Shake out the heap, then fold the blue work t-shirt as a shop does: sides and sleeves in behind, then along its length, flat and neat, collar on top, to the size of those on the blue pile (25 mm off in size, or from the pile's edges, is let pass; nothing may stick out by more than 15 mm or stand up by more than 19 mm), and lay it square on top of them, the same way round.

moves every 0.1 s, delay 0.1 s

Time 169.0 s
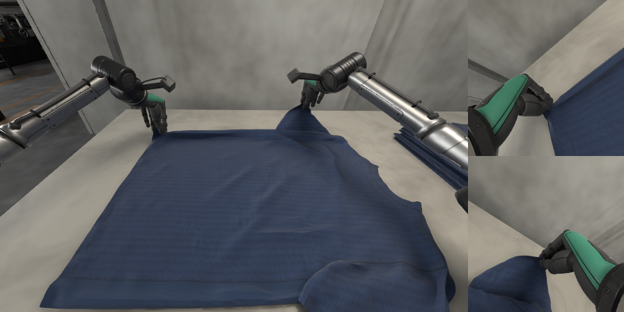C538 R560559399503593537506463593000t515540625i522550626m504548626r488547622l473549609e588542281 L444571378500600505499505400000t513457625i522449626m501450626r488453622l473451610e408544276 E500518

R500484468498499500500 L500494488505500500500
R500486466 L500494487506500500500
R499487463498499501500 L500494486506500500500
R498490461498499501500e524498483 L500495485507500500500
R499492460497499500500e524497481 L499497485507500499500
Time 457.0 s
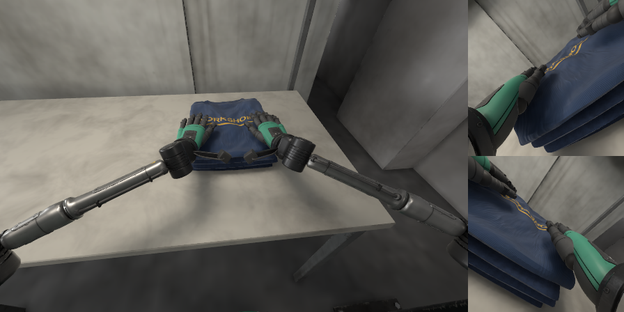C545 R524602366489589545480454586030t555604574i526644596m504653602r483645597l460623585e604572272 L476602363501588547499547412029t556396575i527357597m504347602r482355597l460377585e408573265 E494536

hold
L500500500
R500500500 L500501500
R500503500 L500503500
R500505500 L500504500
R500506499500499500500 L501505500
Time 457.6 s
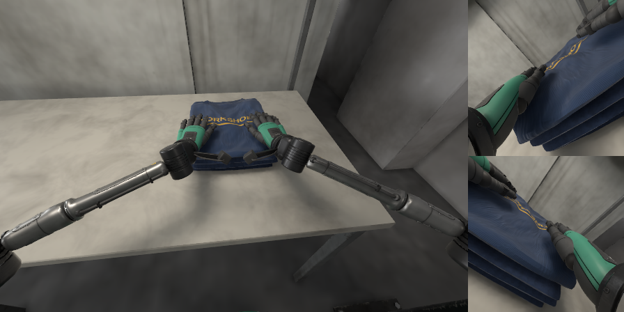C545 R524603366489589545480454586030t555604574i526644596m504653602r483645597l460623585e604572272 L476603363500588547499547412029t556396575i527357597m504347602r482355597l460377585e408574265 E494536

R500506500 L501505500
R500506500 L501505500
R499506500 L501505500
R499505499 L501505500
R500506500 L501505500
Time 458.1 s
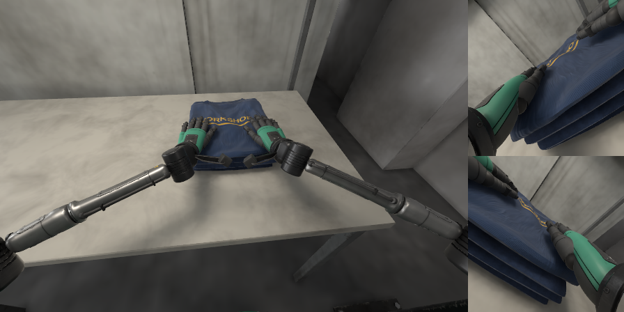C545 R524606366489589545479454586030t555604574i526644596m504653602r483645597l460623585e603573272 L477606363501588547499547412029t556396575i527357597m504347602r482355597l460377585e409575265 E494536

R500506500 L500505500
R500506500 L500505499
R500505499 L500505499e499499500
R500505500501500500500 L501505500
R500506500 L501505500
